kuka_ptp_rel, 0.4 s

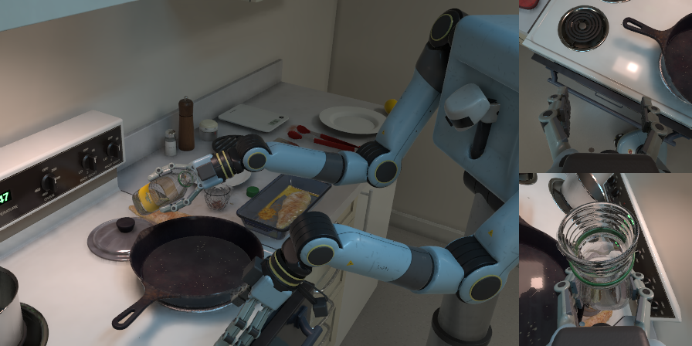R joints 24 -5 82 -8 -38 -53, 715 -209 182, 93 -2 -37, 30 -56 77, 62. L joints 29 -4 86 5 -82 -20, 634 177 134, 53 -16 -83, -35 -94 -5, 104. Torso joints 620. Camera 804 880 824, -25 -84 -47, -97 26 5

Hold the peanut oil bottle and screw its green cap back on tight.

R: PTP_REL {A1 2.41, A2 -1.27, A3 -0.15, A4 16.02, A5 -7.25, A6 -3.12}
R: GRIP(57.0)
L: PTP_REL {A1 -6.33, A2 -0.32, A3 3.55, A4 8.11, A5 14.64, A6 -11.80}
